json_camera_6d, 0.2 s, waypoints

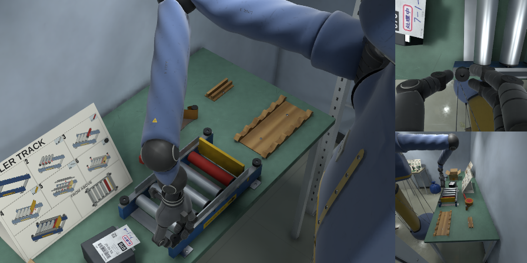R -66 299 1607, -1 69 73, 70 -52 50, 28, tips 0 -26 176, 15 25 178, -15 25 178. Base. Camera 1460, 1 -70 -72
{"arm": {"position": [-0.066, 0.299, 1.607], "rotation": [-0.715, -0.513, 0.475, 0.699, -0.516, 0.495], "gripper": 0.028, "thumb": [0.000, -0.026, 0.176], "index": [0.015, 0.025, 0.178], "middle": [-0.015, 0.025, 0.178]}, "base": [0.000, 0.000, 0.000]}

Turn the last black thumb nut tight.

{"arm": {"position": [-0.065, 0.301, 1.608], "rotation": [-0.945, -0.245, 0.216, 0.326, -0.683, 0.654], "gripper": 0.029, "thumb": [0.000, -0.026, 0.176], "index": [0.015, 0.025, 0.178], "middle": [-0.015, 0.024, 0.178]}, "base": [0.000, 0.000, -0.001]}
